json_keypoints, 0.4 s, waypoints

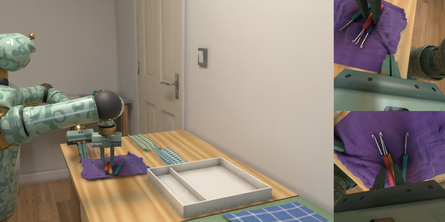R 491 -11 29, -1 0 -100, 95 -30 -1, 23. L 418 99 24, 0 -61 -79, -100 -1 1, 2. Base. Camera 189 -1307 521, 39 90 -21, 92 -40 -1
{"right": {"points": [492.4, -11.3, 149.1, 470.7, -4.9, 29.3, 511.8, -17.7, 28.9]}, "left": {"points": [418.6, 172.2, 118.6, 407.4, 98.5, 23.9, 429.3, 98.6, 23.7]}, "base": [0.0, 0.0, 0.000]}

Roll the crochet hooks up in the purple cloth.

{"right": {"points": [491.8, -12.1, 148.8, 472.9, -6.6, 29.0, 508.3, -17.6, 28.6]}, "left": {"points": [418.5, 172.2, 118.6, 406.3, 98.5, 23.9, 430.3, 98.6, 23.8]}}
